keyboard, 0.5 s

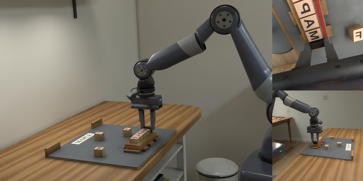R 22 424 1381, 0 100 2, -91 0 41, 31. Camera 485, -1 20 98, 100 5 0

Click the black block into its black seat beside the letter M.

> d1 f17 x11
